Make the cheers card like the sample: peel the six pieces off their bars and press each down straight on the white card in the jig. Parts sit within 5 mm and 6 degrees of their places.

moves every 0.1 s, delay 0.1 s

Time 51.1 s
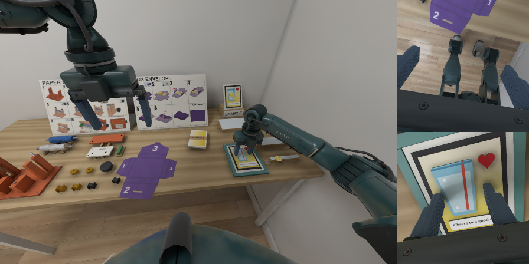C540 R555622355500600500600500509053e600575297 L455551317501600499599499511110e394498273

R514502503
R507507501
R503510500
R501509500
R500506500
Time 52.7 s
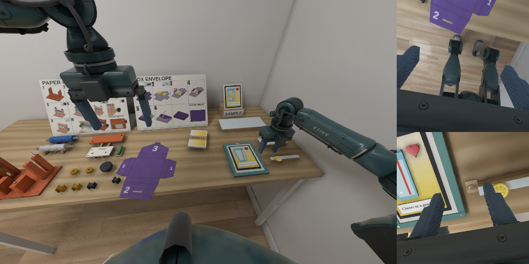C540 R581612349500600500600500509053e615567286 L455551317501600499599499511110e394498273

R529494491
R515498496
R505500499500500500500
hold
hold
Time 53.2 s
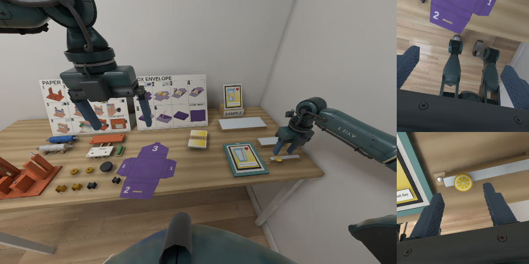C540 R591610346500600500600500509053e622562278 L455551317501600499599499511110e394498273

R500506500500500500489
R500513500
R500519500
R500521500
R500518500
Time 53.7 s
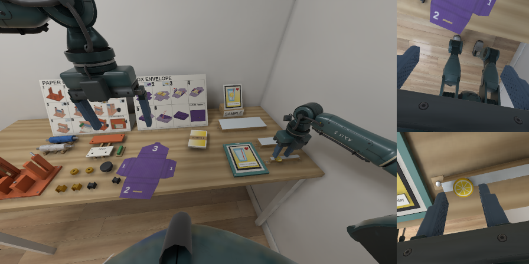C540 R591616346500600500600500510042e622563278 L455551317501600499599499511110e394498273

R500511501
R500505500
hold
hold
R500501500500500500482
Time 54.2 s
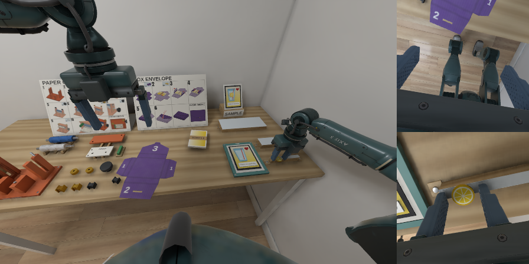C540 R591620346500600500600500510042e622565277 L455551317501600499599499511110e394498273

hold
hold
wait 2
R500501500500500500494
R500499500497499500500
R500497500492499500500
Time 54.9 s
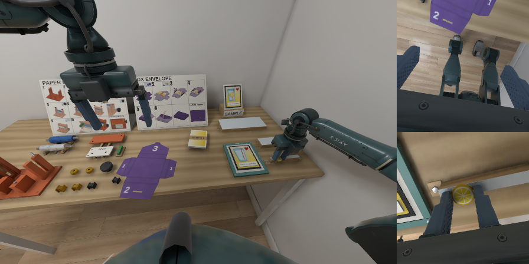C540 R591620346500600501600500510029e622565278 L455551317501600499599499511110e394498273

R499491500492500499500
R497483499
R487483501
R471491506502500500500
R457500511503500500500
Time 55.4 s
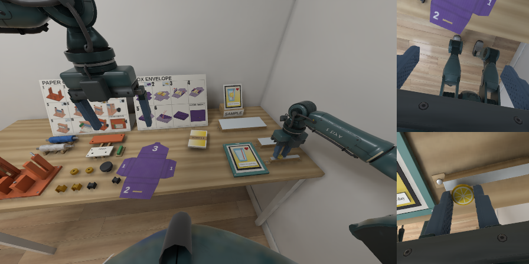C540 R589615346501600492600500510029e619565282 L455551317501600500599499511110e394498273

R448504512503500501500
R446505513504500501500
R446506513504500501500
R452505512503500501500
R464503509502500500500
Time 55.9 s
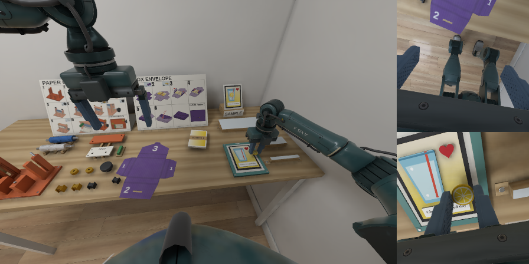C540 R562617353500600498599500510029e606571294 L455551317501600499599499511110e394498273

R479502505502500500500
R491501502
hold
hold
hold
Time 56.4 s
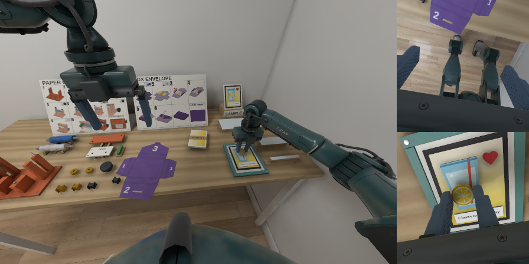C540 R552618356500600501599500510029e600573299 L455551317501600499599499511110e394498273

hold
R501500500
hold
R501500500
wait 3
R500508500
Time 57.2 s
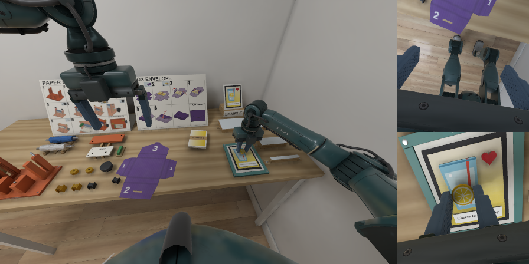C540 R552618355500600501599500510029e600573299 L455551317501600499599499511110e394498273

R500515500500501500500
R500515500
R500509500
R500504500
hold
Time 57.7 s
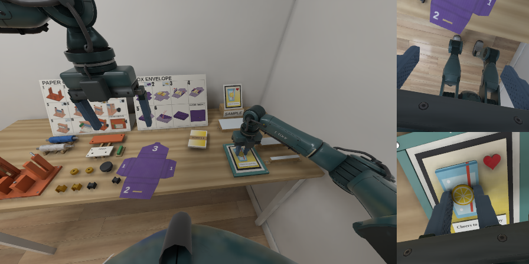C540 R552623355500600501600500509029e600575298 L455551317501600499599499511110e394498273

hold
R500500500500500500525
hold
hold
hold
hold
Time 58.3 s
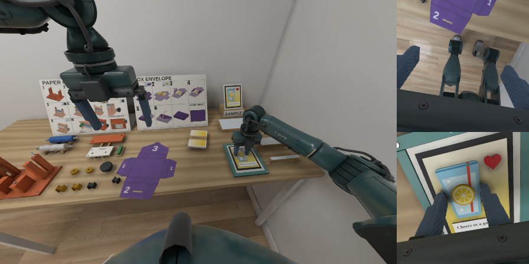C540 R552623355500600501600500509049e600575298 L455551317501600499599499511110e394498273

hold
R501498501
R502493501
R508491501
R518494502
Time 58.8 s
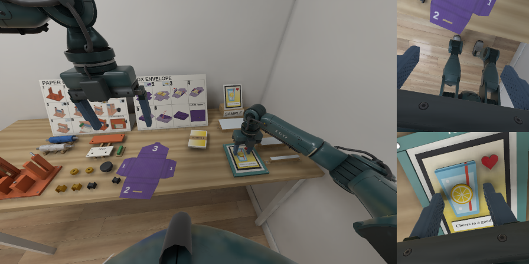C540 R553621356500600501600500509054e600575298 L455551317501600499599499511110e394498273

R521498502
R515503501
R507507501
R503510501
R501509500
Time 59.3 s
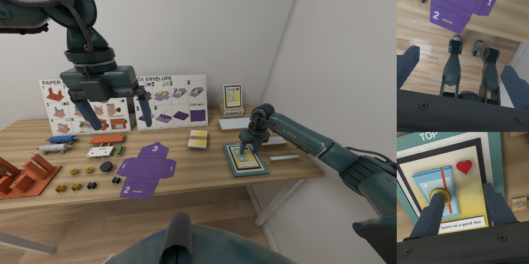C540 R560622356500600500600500509054e604573295 L455551317501600499599499511110e394498273

hold
hold
hold
R500499500
R500491500
R500475499502500500500
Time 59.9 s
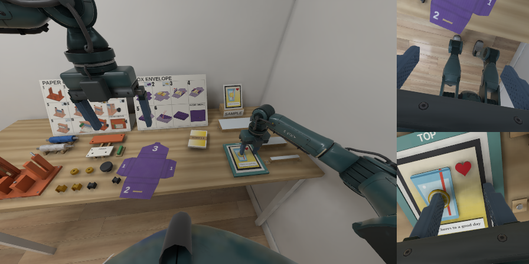C540 R561623356499600500600500509054e604573295 L455551317501600500599499511110e394498273

R500460498504500500500
R499452496508500500500
R498448495511500501500e511487496
R498446494512500501500
R498448495512500501500
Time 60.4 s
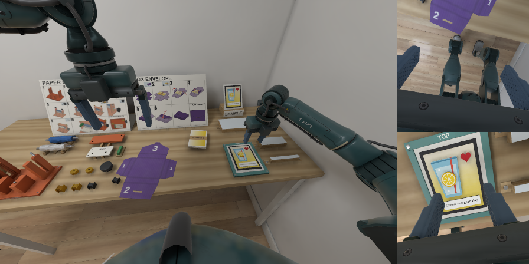C540 R560602355499599512600500509054e608567294 L455551317501600499599499511110e394498273

R499458496510499501500e509482498
R499470497507499501500e509481498
R500485498
hold
hold
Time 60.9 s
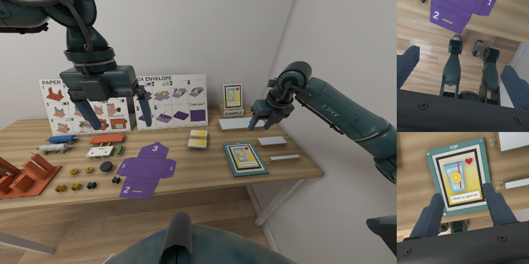C540 R559582353497596527600500510054e612559293 L455551317501600499599499511110e394498273

hold
hold
hold
hold
hold
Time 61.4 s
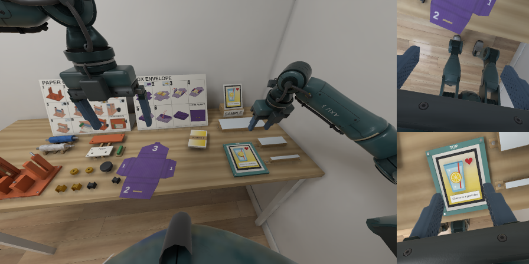C540 R559582353497596527600500510054e612559293 L455551317501600499599499511110e394498273

hold
hold
hold
hold
hold
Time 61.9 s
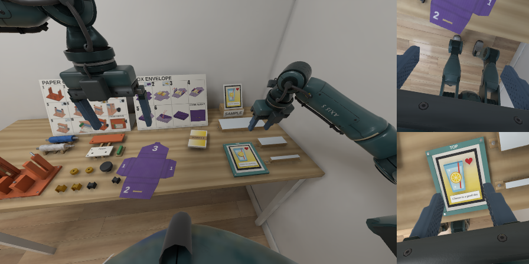C540 R559582353497596527600500510054e612559293 L455551317501600499599499511110e394498273

done
